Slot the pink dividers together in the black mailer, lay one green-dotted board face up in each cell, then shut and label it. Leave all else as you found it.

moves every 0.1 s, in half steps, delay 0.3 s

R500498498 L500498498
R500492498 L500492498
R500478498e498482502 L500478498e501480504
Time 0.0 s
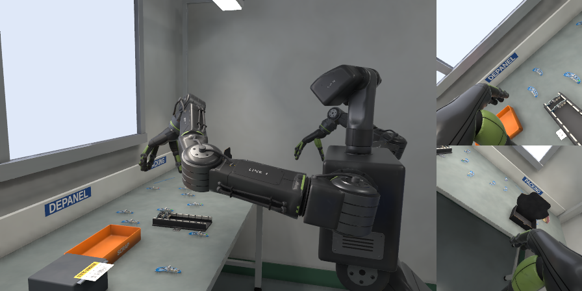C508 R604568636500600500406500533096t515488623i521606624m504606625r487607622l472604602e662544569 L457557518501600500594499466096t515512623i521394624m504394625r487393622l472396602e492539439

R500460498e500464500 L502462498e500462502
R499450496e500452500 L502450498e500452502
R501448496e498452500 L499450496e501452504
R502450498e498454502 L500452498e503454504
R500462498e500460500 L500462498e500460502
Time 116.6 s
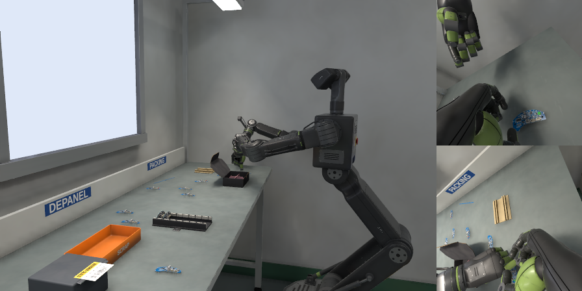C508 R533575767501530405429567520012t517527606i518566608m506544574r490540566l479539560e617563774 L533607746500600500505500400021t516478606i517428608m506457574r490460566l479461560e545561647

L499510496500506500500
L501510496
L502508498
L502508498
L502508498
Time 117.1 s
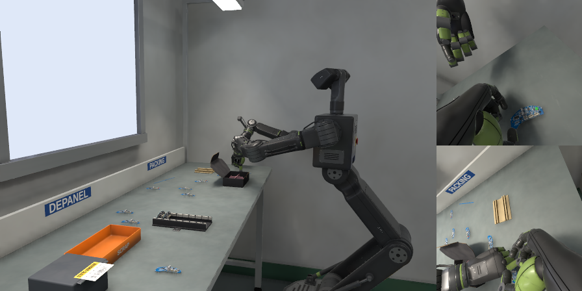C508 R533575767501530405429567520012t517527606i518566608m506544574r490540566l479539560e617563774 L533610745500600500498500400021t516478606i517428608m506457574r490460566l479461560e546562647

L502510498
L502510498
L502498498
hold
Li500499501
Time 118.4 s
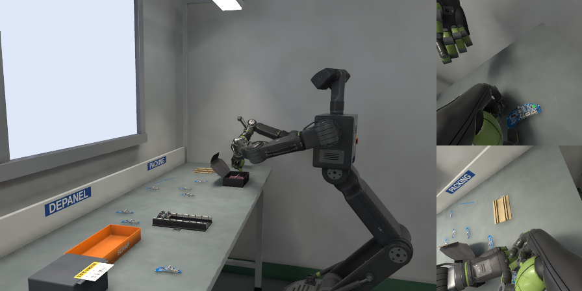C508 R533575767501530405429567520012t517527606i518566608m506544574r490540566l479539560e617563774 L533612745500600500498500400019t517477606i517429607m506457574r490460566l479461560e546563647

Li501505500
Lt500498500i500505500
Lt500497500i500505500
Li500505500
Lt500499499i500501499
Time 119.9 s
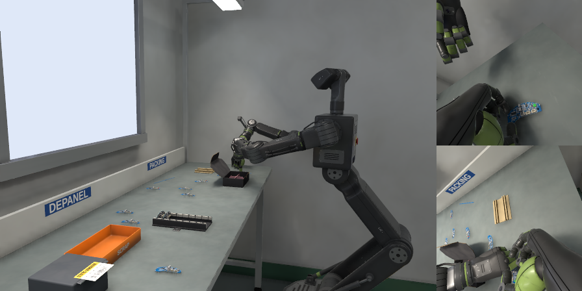C508 R533575766501530405429567520012t517527606i518566608m506544574r490540566l479539560e617563774 L533612745500600500498500400007t518469607i518438608m506457568r490460560l479461555e546563647

Lm500499498r500499499l500499499
hold
R501498496 L504494497
R499500494 L504484497
R498502490500502500500 L502468498
R498504488 L499456496
R500504488500502498500 L499448486498494502500
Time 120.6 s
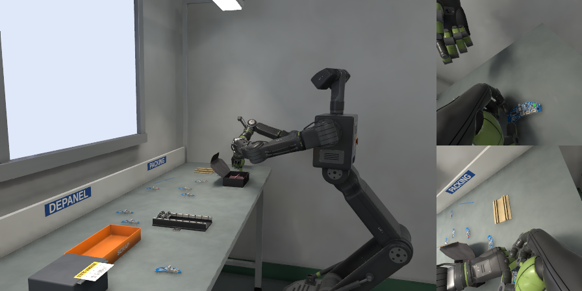C508 R533575766501530405429567520012t517527606i518566608m506544574r490540566l479539560e617563774 L533611745500600500498500400007t518469607i518438608m506456564r490458558l478459552e546563647

R498504488 L499444474495488503500
R495506487500502500500 L497442454489480506500
R495506485500504500500 L495444436483470507500
R494508483500504498500 L492444422480462510500
R494508483 L491442416478460513500e479446466
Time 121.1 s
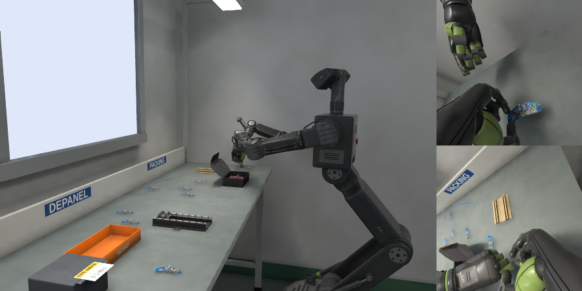C508 R532577764500529404430568521012t517527606i518566608m506544574r490540566l479539560e617565774 L533599742498600497504497400007t518469607i518438608m506456564r490458558l478459552e542556643

R494510481500504498500 L491438412478458513500e482440471
R492512481 L492438412478456511500
R492512481500504498500 L492440412476458513500
R490512480500504498500 L494440409477458517500
R489514476500506498500 L498442407476460523500
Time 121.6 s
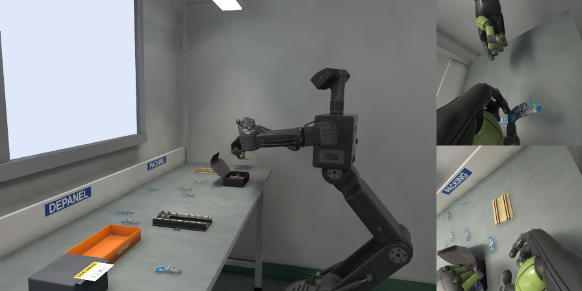C508 R530580760497529404432569523012t517527606i518566608m506544574r490540566l479539560e618568772 L530584720493597477539482410007t518469607i518438608m506456564r490458558l478459552e536543633

R489516474500506498500 L504444407477462529500e500430480
R489516474500506498500 L510448406478464535500e505408476
R491516473500506498500 L512454408480468541500e514396479
R488518472500506498500 L511478414483472546500e522402487
R486520470499506496500 L508504427490478551500e527416503
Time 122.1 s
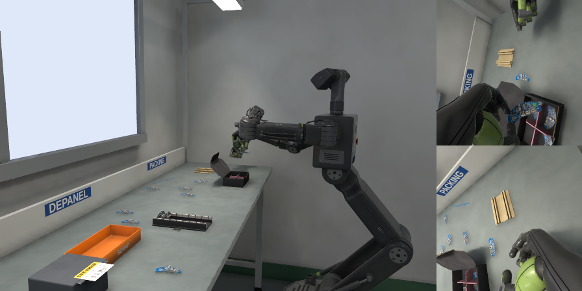C508 R527584755494528404434571525012t517527606i518566608m506544574r490540566l479539560e618571770 L530569696486588455573479435007t518469607i518439608m506456564r490458558l478459552e536526626

R485520468499506496500 L503534442498484553500e527438523
R486520470500506498500 L497554456503490555500e528458549
R490514480500504498500 L496544472504494538500e520480549
R496506489 L500518488502498518500e509494525
Le501498506
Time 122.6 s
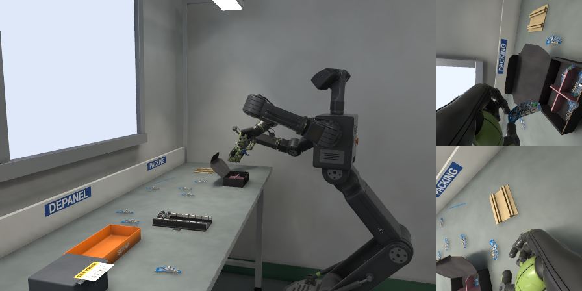C508 R523590747489528405437573528012t517527606i518566608m506544574r490540566l479539560e617576767 L530569676460572443587512453007t518469607i518439608m506456564r490458558l478459552e542506629

hold
hold
hold
R502498500
L502500500
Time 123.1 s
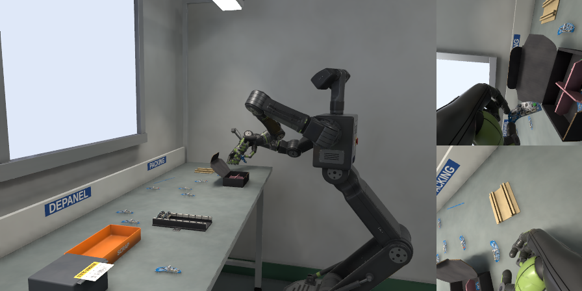C508 R522591745488528405438573529012t517527606i518566608m506544574r490540566l479539560e616576767 L530573674452567443586523454007t518469607i518439608m506456564r490458558l478459552e544505633

R502498500
hold
hold
hold
B500498507
B500495523
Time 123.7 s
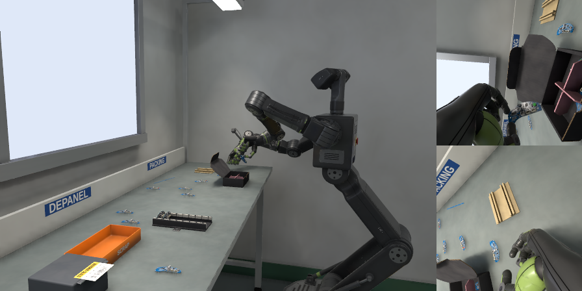C508 R522591746488528405438573529012t517527606i518566608m506544574r490540566l479539560e616576767 L530574674452567443586523454007t518469607i518439608m506456564r490458558l478459552e544505633

B499490541
B499487553
B499487554
B499489546
B500493530
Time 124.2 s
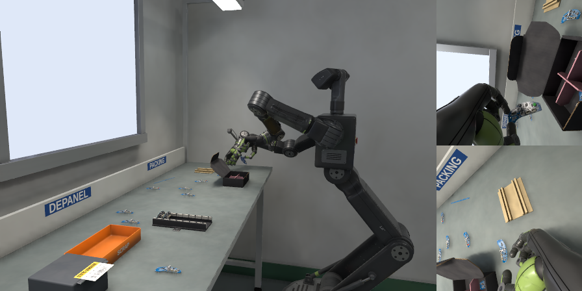C508 R515591735499528404436573522012t517527606i518566608m506544574r490540566l479539560e607576766 L530574665458567438590523464007t518469607i518439608m506456564r490458558l478459552e549505626

hold
hold
hold
hold
hold
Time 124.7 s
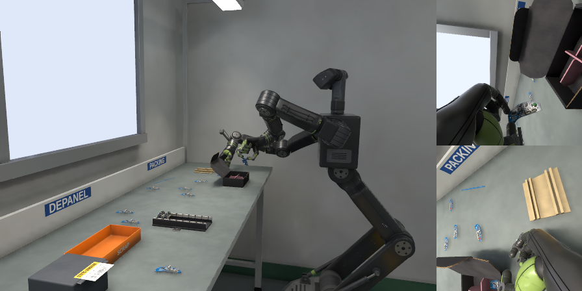C508 R510591726508528404434573516012t517527606i518566608m506544574r490540566l479539560e598576765 L531574657464567435593523472007t518469607i518439608m506456564r490458558l478459552e553505619

hold
hold
hold
L478508525
L454516554
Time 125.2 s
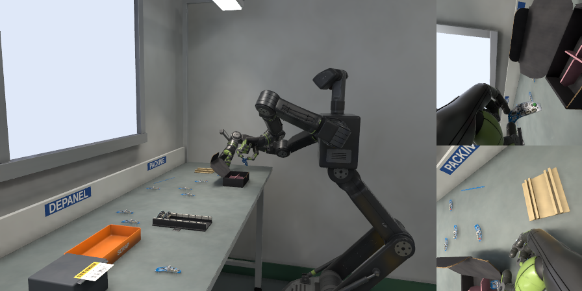C508 R510591726507528404434573516012t517527606i518566608m506544574r490540566l479539560e599576765 L532574657464567435593523472007t518469607i518439608m506456564r490458558l478459552e553505620

L444522568
L447522564
L457526551
L471530537502500500500e499528537
L485532517e499524527
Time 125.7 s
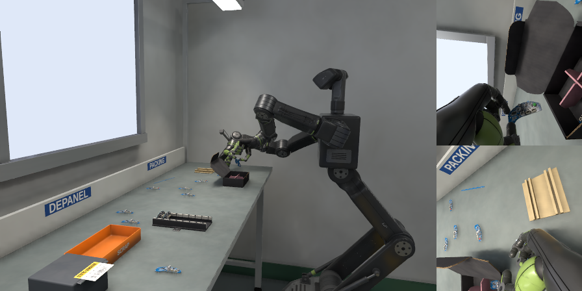C508 R510591726507528404434573516012t517527606i518566608m506544574r490540566l479539560e599576765 L521578670464567434593523473007t518469607i518439608m506456564r490458558l478459552e552511629

L495530505
L500520500
hold
hold
hold
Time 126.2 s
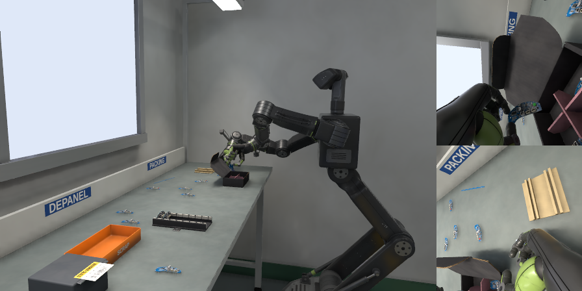C508 R510591726507528404434573516012t517527606i518566608m506544574r490540566l479539560e599576765 L516586675465567435594523473007t518469607i518439608m506456564r490458558l478459552e552517635

hold
hold
L501496496
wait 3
L502516500500502500500
L503534504500506500500
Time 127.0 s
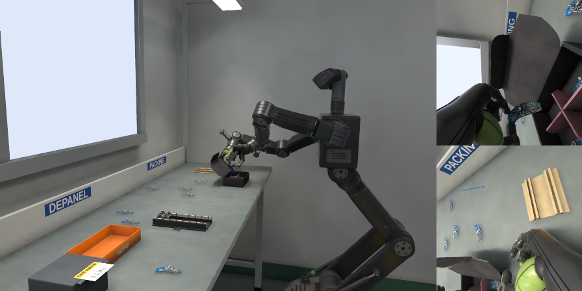C508 R510591726507528404434573516012t517527606i518566608m506544574r490540566l479539560e599576765 L516586675465567435593523473007t518469607i518439608m506456564r490458558l478459552e552517634

L502540502
L502534500
L502528498
L502524498
L502518498
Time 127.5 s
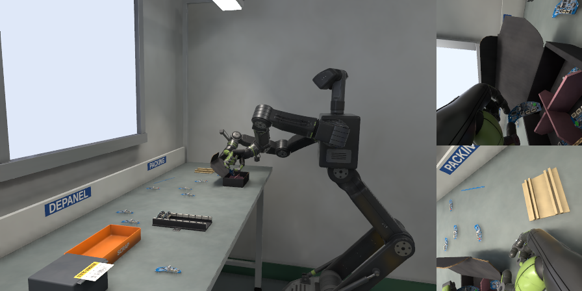C508 R510591726507528404434573516012t517527606i518566608m506544574r490540566l479539560e599576765 L516594676463567436593523470007t518469607i518439608m506456564r490458558l478459552e551522636

L502512498e502506510
L502506498
hold
hold
Lt499499499
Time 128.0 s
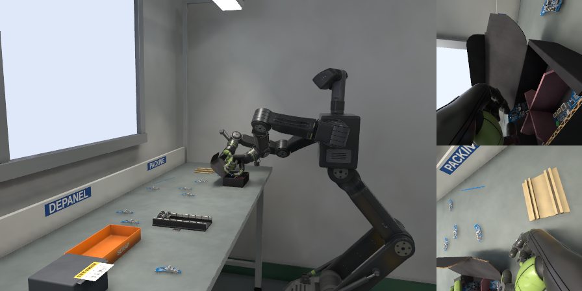C508 R510591726507528404434573516012t517527606i518566608m506544574r490540566l479539560e599576765 L516598676463567436593523470007t518469607i518439608m506456564r490458558l478459552e551525638

Lt500499500i500501500
Lt500501500i500499500
Lt500504500i500496500
Lt500506500i500494500
Lt500504500i499495500m500501504r500500502l500501502
Lt500501500m500500506r500500504l500501504
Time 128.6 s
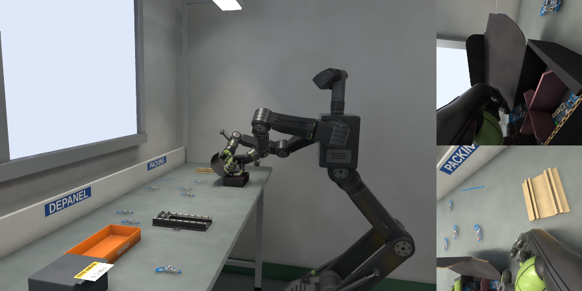C508 R510591726507528404434573516012t517527606i518566608m506544574r490540566l479539560e599576765 L516598676463567436593523470009t518470607i518437608m506456564r490458558l478459552e551525638

Lm500501507r500501503l500501503
Lm500500506
Lr500500502l500500502
L502496498r500500502
L502486498m500500501
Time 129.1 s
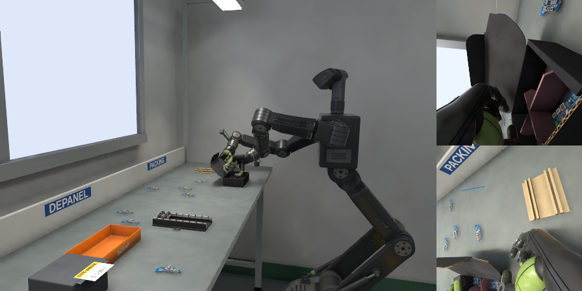C508 R510591726507528404434573516012t517527606i518566608m506544574r490540566l479539560e599576765 L516598676463567436593523470014t518474607i517433608m506457572r490459561l478460556e551525638

L502474498r500500502l501500502
R504496497500500502500 L502460498r500500502
L501450494r500500502
L492444479509496494500
L482446459522494485500r500501501l500501501
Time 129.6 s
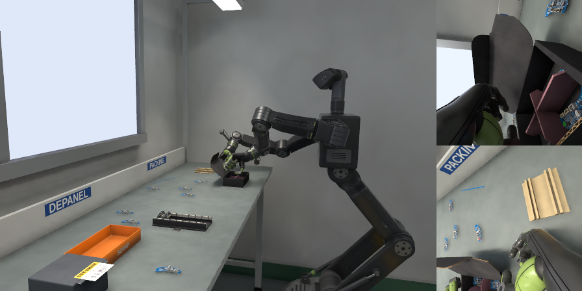C508 R510591726507528404434573516012t517527606i518566608m506544574r490540566l479539560e599576765 L516594676463567436593523470014t518474607i517433608m506457574r490459564l479460559e551522636

R502498498500500502500 L471450436532490477500e494462387
R501496496 L465460426541486471500e499472365
R504496497502500502500 L464470432545486469500
L467480447547486468500
R504498499500500502500 L473494469547486468500
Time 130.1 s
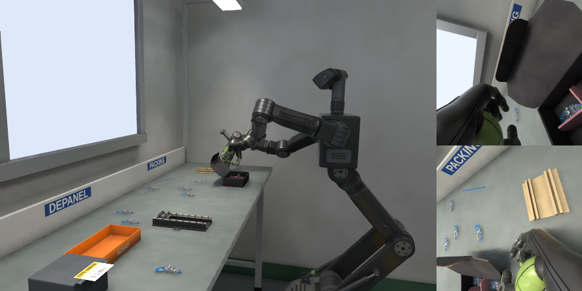C508 R510591726507528404433572516012t517527606i518566608m506544574r490540566l479539560e599576765 L511582665479584450597514481014t518474607i517432608m506457574r490460566l479461560e550512613

L476504484547484468500
R502496500500500502500 L480510492547484468500
R502496500500500502500 L480512494549486468500e505536454
R504496499500500502500 L480512494549486468500e506534460
R504498499500500502500 L480514494547484468500
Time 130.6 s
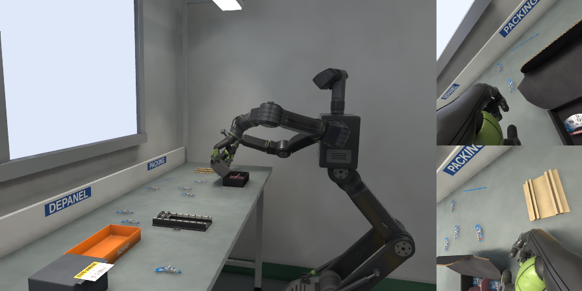C508 R510591726507529404432571517012t517527606i518566608m506544574r490540566l479539560e600577766 L505581658511599491599489496014t518474607i517432608m506457574r490460566l479461560e552519590

R504498499501500504500 L483514495547486468500
L483516495549486468500
R504496501500500502500 L483516495547484468500
R504496499500500502500 L483518495547484468500
L483518497547486468500
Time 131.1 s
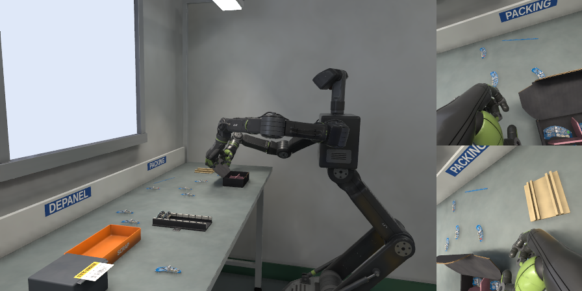C508 R510591726506530405430569517012t517527606i518566608m506544574r490540566l479539560e601577766 L500585659537585536592461498014t518474607i517432608m506457574r490460566l479461560e554530580

R504496501500500502500 L485518497547486470500
R504496501501500504500 L487516498543486471500
L489516498538488474500
R504498499500500502500 L492512502531490480500
L496508501522494485500
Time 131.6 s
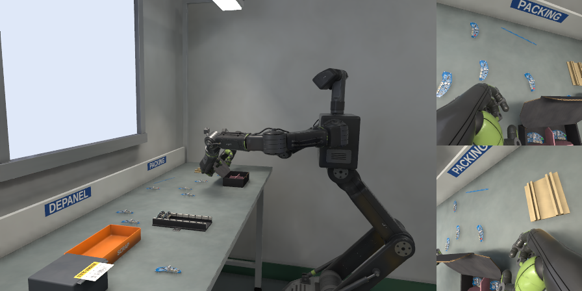C508 R511590726505530405429568518012t517527606i518566608m506544574r490540566l479539560e602578767 L495589659549549572578439488014t518474607i517432608m506457574r490460566l479461560e555545578

L500502502513496491500
hold
L502498502
R502496500
R502496498 L503498504
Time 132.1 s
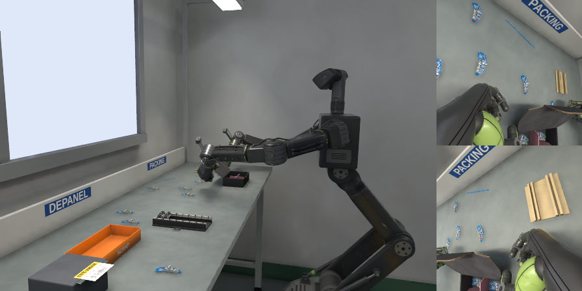C508 R511590726505530405428567518012t517527606i518566608m506544574r490540566l479539560e602578767 L494590659550530582572433481014t518474607i517432608m506457574r490460566l479461560e556552579

R500496482500504500500 L506498521500502498500e491492516
R499496464500506498500 L510496541
R496498458 L514496548498502498500
R493498463500502498500 L515498544
R494498471 L511498535
R495498476 L509498527
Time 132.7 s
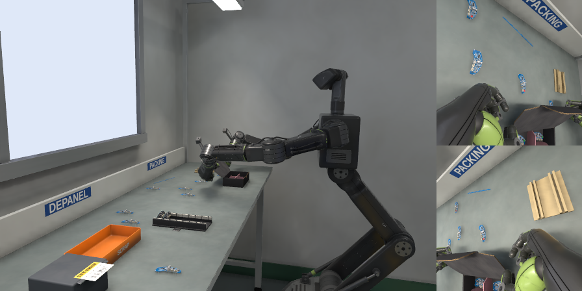C508 R510590721503530405429568519012t517527606i518566608m506544574r490540566l479539560e601580765 L495590665551529581571432480014t518474607i517432608m506457574r490460566l479461560e554551582

R500498488 L507496515
hold
hold
hold
hold
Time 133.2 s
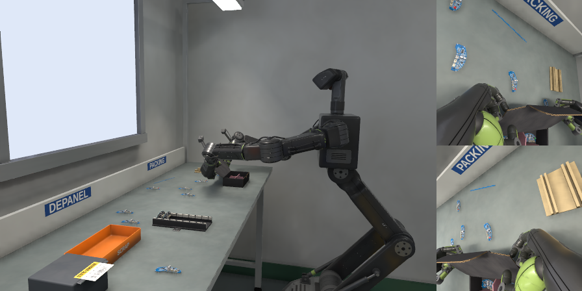C508 R509590715503530405430568520012t517527606i518566608m506544574r490540566l479539560e600580763 L497590672551530581570432481014t518474607i517432608m506457574r490460566l479461560e553551584

R502498500
L502500502
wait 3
Rt500505500i500495500 Lt500495500i501506500
hold
Ri500494500 Li501506500
Rt500502500i501494500 Lt500498500i500506500
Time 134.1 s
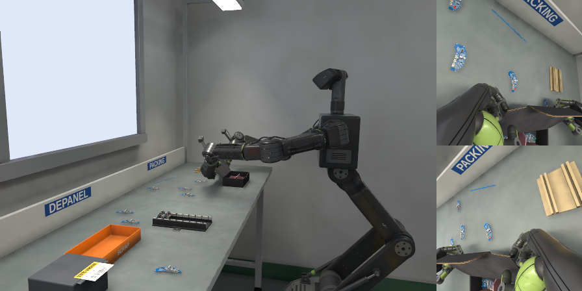C508 R509590715503530405430568520012t517527606i518566608m506544574r490540566l479539560e600580763 L497590672551530581570432481014t518474607i517433608m506457574r490460566l479461560e553551585

Ri501494500 Li500506500
Rt500502500i501494499 Lt500498500i501506500
Rt500503500i500494499 Lt500497499i501506499
Rt500504500i500495500 Lt500496499i501506499
Rt500504500 Lt500496500
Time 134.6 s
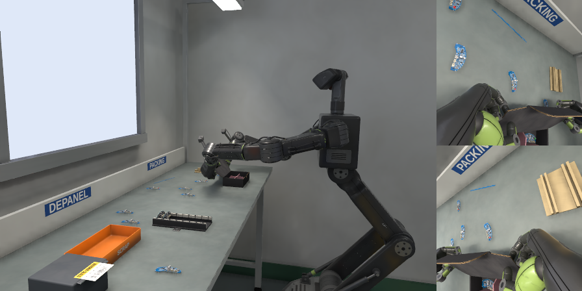C508 R509590715503530405430568520002t517533606i519557608m506544574r490540566l479539560e600580763 L497590672551530581570432481004t518468607i518443609m506457574r490460566l479461560e553551585

Rt500504500i500498500 Lt500496500
Rt500499499
Rt501501498i501497497m500500499r500500499l500500499 Lt500500499i500502499
Rt501503497i501494496m500500497r500500497l500500497 Lt500499498i500504497m500500499r500500499l500499498
Rt501505497i501494496l501500497 Lt500496497i501506496m500500497r500500497l501500497
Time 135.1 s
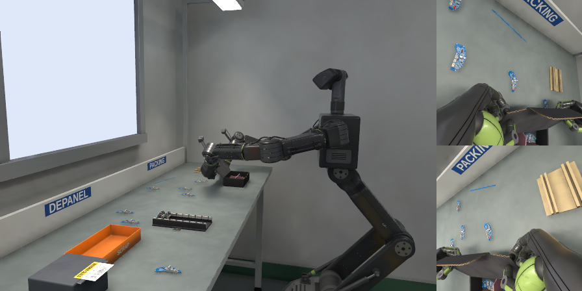C508 R509590715503530405430568520000t517537607i519552609m506544574r490540566l479539560e600580763 L497590672551530581570432481000t518463607i519449608m506457574r490460566l479461560e553551585

Rm500500497r500500497 Ll501499497
Rt500506498m500500497r500500497l501501497 Lt501494498i501506497m500500497r500500497l501499497
R502496502504506499500i501495497m500500497 L504496499496494501500m500500497r500500497
R504494501514516497500m500500497r500500497 L504494499487484505500m500500497r500500497l500500498
R506494499521522494500i501494497m500500497r500500497l500500498 L506492499479478506500m500500497r500500497l500500498
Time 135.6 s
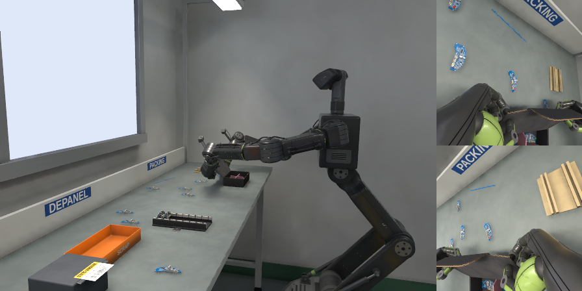C508 R509590715503530405430568520000t518537605i519550607m506544571r490540563l479539557e600580763 L497590672551530581570432481000t518464606i519450607m506456571r490460563l479461557e553551585

R508494498523524493500 L508492498477476507500m500500497r500500497l500500498
R505494497521524494500m500500497r500501497l500500498 L506494501479476506500
R505494497521524494500 L506494501479474506500m500500497r500499498l500499498
R505492495521526494500 L507494503477474507500e497448507
R505492495523526493500m500501498r499501499l500501499 L509492502477476507500
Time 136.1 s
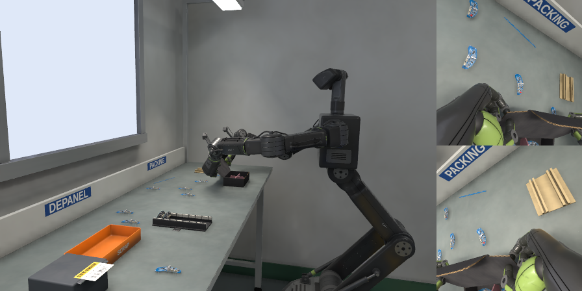C508 R509590715489544411438567541000t517537606i519550608m507544566r491540559l479540553e601579766 L497590672536544582574433503000t518463606i519450608m507456567r491460559l479460553e554542580

R505494495523524493500 L509492504477476507500t501494497m500499498r499499499l500499499
R507494493523524493500 L509494504477474507500
R506492491521524494500r500502499l500501499 L507494507477474507500
R504492491523524493500 L507492507477476507500r500498499e491464536
R504494491523524493500 L507492507477476507500e492462540
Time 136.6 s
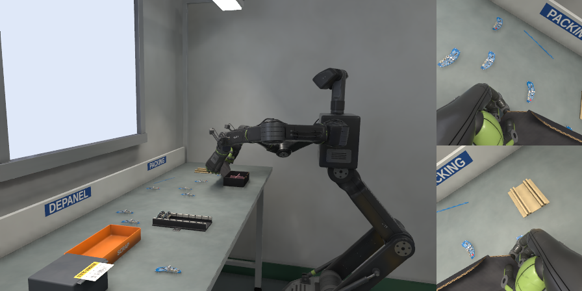C508 R509590715473562427454559567000t517537606i519551608m507545563r490542556l478541552e598575764 L497590672515562577574441533000t517463606i519450608m507456563r490459557l478459551e553530582

R504494491523524493500 L507494507477474507500e491470545
R504494491523524493500 L510494508477474507500e490474551
R504494489523524493500 L510496508477474507500e491476555
R502496489517518494500 L507494507483480506500e493482546
R503498493507508496500
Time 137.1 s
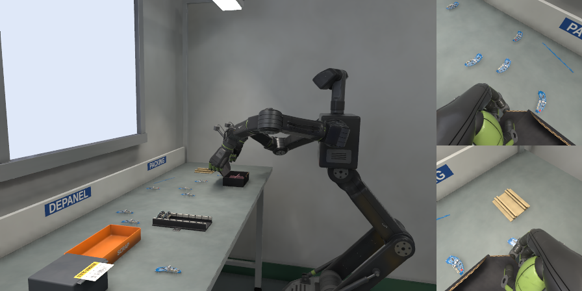C508 R510589714462577449474545586000t517538606i519551608m507545563r490543556l478542551e591571758 L498589672494577564566455560000t517463606i519450608m507455563r490457556l478458551e551521592

L503498505
hold
hold
hold
Rt501502499i501497498 Lt501497499i501503498
